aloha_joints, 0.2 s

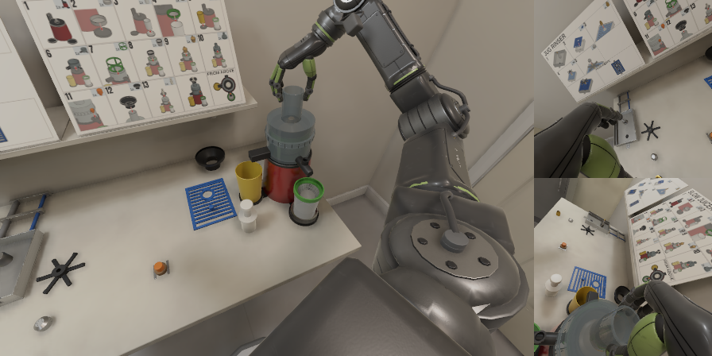R joints 79 71 -42 76 104 -98 -40, 457 -452 349, 0 0 -100, 65 76 0, 49, tips 14 13 124, 21 77 125, 4 78 126, -13 71 122, -27 74 109. L joints 124 54 -82 117 91 -95 64, 414 193 423, 0 0 -100, -100 0 0, 96, tips 15 12 123, 21 -106 124, 4 -106 125, -13 -107 122, -28 -104 102. Torso joints 413. Base. Head -40 46. Camera 84 -53 603, 53 -45 -72, -64 -77 0
[2.166, 0.935, -1.438, 2.051, 1.586, -1.663, 1.110, 1.00, 0.015, 0.012, 0.123, 0.021, -0.106, 0.124, 0.004, -0.106, 0.125, -0.013, -0.107, 0.122, -0.028, -0.104, 0.102, 1.371, 1.243, -0.733, 1.329, 1.807, -1.712, -0.700, 0.51, 0.014, 0.013, 0.124, 0.021, 0.077, 0.125, 0.004, 0.078, 0.126, -0.013, 0.071, 0.122, -0.027, 0.074, 0.109, 0.413, 0.000, 0.000, 0.000, -0.698, 0.798]

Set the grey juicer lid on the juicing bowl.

[2.166, 0.934, -1.438, 2.050, 1.586, -1.663, 1.110, 1.00, 0.015, 0.012, 0.123, 0.021, -0.106, 0.124, 0.004, -0.106, 0.125, -0.013, -0.107, 0.122, -0.028, -0.104, 0.102, 1.327, 1.319, -0.733, 1.474, 1.731, -1.577, -0.417, 0.36, 0.016, 0.031, 0.121, 0.020, 0.068, 0.124, 0.004, 0.071, 0.125, -0.013, 0.071, 0.122, -0.027, 0.074, 0.109, 0.413, 0.000, 0.000, 0.000, -0.698, 0.798]
